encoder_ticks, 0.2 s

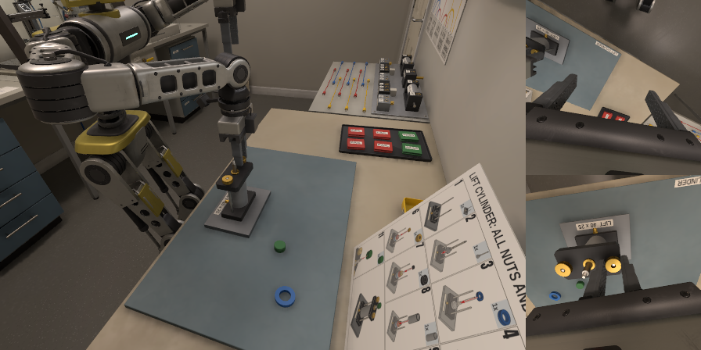R joints 94 58 -99 103 -89 84 -126, 442 -278 153, 0 0 -100, 16 99 0, 23. L joints 112 8 -83 82 -69 103 -102, 403 -26 359, 0 0 -100, 0 100 0, 110. Torso joints 432. Base. Camera 553 -843 526, -8 80 -60, 100 7 -5
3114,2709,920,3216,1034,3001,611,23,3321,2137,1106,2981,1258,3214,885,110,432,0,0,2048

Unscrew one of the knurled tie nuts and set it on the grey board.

3110,2706,923,3212,1032,3001,360,0,3319,2138,1105,2982,1256,3213,886,110,433,0,0,2048
